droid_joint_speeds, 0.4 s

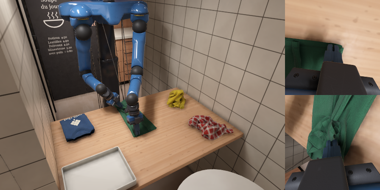R joints -6 -25 121 36 -85 -18, 305 -60 36, 10 60 -79, 45 -74 -50, 3. L joints -32 32 58 -10 -75 34, 607 -74 25, 31 0 -95, 0 -100 0, 3. Torso joints 698. Base. Camera 1377 -459 829, -75 41 -52, 47 88 1

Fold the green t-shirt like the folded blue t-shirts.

[0.01, 0.00, -0.02, 0.03, 0.02, -0.02, 1.00, 0.00, -0.01, 0.01, 0.00, 0.00, 0.00, 0.97, 0.000, 0.000, 0.000, 0.000]
